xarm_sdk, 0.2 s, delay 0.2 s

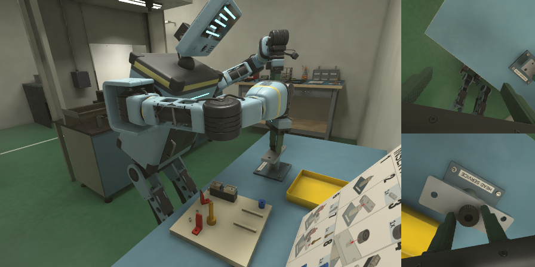R 474 45 102, -1 0 -100, -61 79 0, 41. L 389 320 295, 0 1 -100, 38 -93 -1, 110. Base. Camera 625 -714 434, -51 79 -34, 85 53 -4
right.set_servo_cartesian([473.5, 44.9, 102.2, 179.7, -0.3, -142.5])
right.set_gripper_position(319)
left.set_servo_cartesian([389.1, 319.6, 295.4, -179.7, -0.1, 22.2])
left.set_gripper_position(850)
base.move(0.0, 0.0, 0.0)

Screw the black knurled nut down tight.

right.set_servo_cartesian([473.7, 44.7, 102.2, 179.7, -0.3, -126.9])
right.set_gripper_position(280)
left.set_servo_cartesian([389.0, 319.6, 295.7, -179.7, -0.1, 22.2])
base.move(-0.1, -0.2, 0.0)
